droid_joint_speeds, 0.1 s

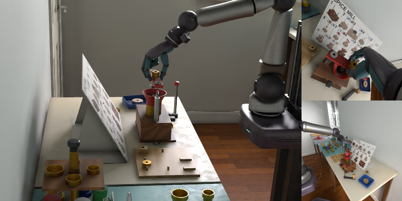R joints -82 3 -83 105 6 38 -4, 515 21 224, 0 0 -100, 100 0 0, 24, tips 15 27 124, 24 66 125, 7 66 126, -10 43 56, -22 42 51. Torso joints 559. Base. Camera 776 1777 801, -13 -93 -35, -99 12 4

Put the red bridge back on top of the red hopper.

[0.00, 0.00, 0.00, 0.00, 0.00, 0.00, 0.00, 0.90, 0.000, 0.000, 0.000, 0.000, 0.000, 0.000, 0.000, 0.000, 0.000, 0.000, 0.000, 0.000, 0.000, 0.000, 0.000, 0.000, 0.000, 0.000, 0.00]
